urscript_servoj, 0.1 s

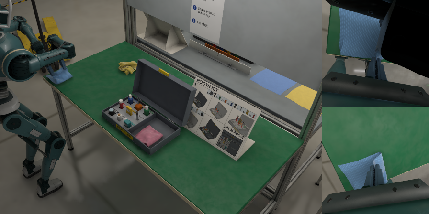R joints 82 -7 -100 76 -98 100 78, 399 46 868, -1 -35 -94, 12 -93 35, 3. L joints 78 37 -103 133 -120 63 -71, 302 34 867, 11 -34 -93, 13 -93 36, 3. Torso joints 392. Base. Camera -365 -1763 2094, 52 55 -65, 74 -68 1
servoj([1.4249, -0.1189, -1.7389, 1.3336, -1.7055, 1.7466, 1.3563]) # right
rq_move(248) # right
servoj([1.3609, 0.6516, -1.7909, 2.3146, -2.1028, 1.1042, -1.2320]) # left
rq_move(248) # left
set_torso([0.392])
set_base([0.000, 0.000, 0.0000])

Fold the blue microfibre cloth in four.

servoj([1.4075, -0.1968, -1.7669, 1.2416, -1.7145, 1.7621, 1.3485]) # right
rq_move(246) # right
servoj([1.3287, 0.7299, -1.8113, 2.3339, -2.1474, 1.0403, -1.2731]) # left
rq_move(246) # left
